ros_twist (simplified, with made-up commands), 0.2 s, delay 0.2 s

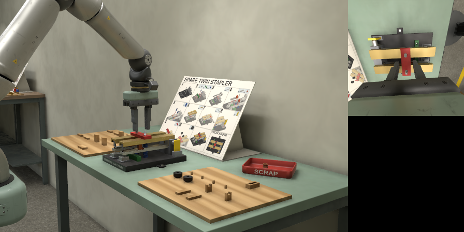R 566 107 122, 0 -1 -100, -100 -4 0, 37. Base. Camera -118 -1070 373, 56 81 -16, 82 -57 0

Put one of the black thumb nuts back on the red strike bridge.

twist: {linear: {x: -0.012, y: -0.216, z: -0.024}, angular: {x: 0.02, y: 0.03, z: 1.72}}
gripper: {position: 0.037}
cmd_vel: {linear: {x: 0.000, y: 0.000}, angular: {z: 0.00}}
